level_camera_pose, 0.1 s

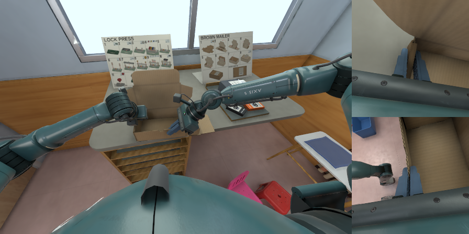R -23 385 293, -68 73 -8, -12 -1 99, 3. L -174 394 375, -6 84 55, 99 -2 13, 13. Base. Head -7 46. Camera 434, 0 72 70, 100 0 0
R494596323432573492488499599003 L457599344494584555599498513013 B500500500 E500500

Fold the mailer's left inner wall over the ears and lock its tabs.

R494597323433574491487500599000 L456599343494584554599500512007
